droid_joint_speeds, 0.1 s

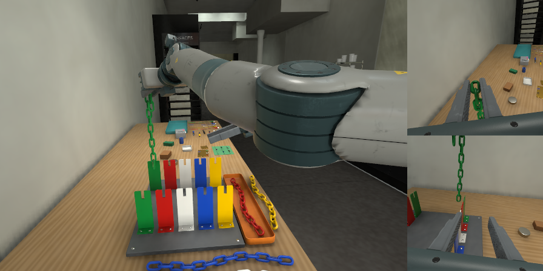R joints 86 13 -98 53 -41 13 -46, 935 64 195, 62 72 -32, 74 -67 -5, 56. L joints 91 30 -75 55 60 -34 22, 1017 273 379, 93 -19 -32, -20 -98 0, 20. Torso joints 752. Camera 366 682 437, 68 -69 -27, -72 -70 -3

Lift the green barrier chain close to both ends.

[0.00, 0.00, 0.00, 0.00, 0.00, 0.00, 0.00, 0.56, 0.00, 0.00, 0.00, 0.00, 0.00, 0.00, 0.00, 0.89, 0.000]
